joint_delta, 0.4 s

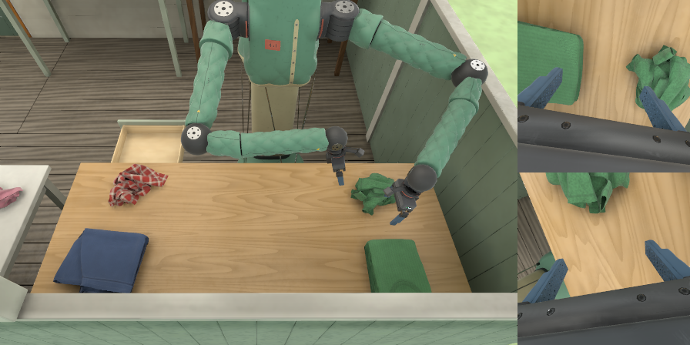R joints 73 14 -87 107 72 -76 7, 612 232 1022, 0 29 -96, 100 -9 -3, 110. L joints 82 60 -93 97 92 -76 -57, 793 394 1026, 0 -15 -99, -100 6 -1, 110. Torso joints 813. Base. Camera 1387 -121 2116, -57 1 -82, 2 100 1

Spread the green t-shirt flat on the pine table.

R500500500500500500500501 L501494490487513486327501 B500500500
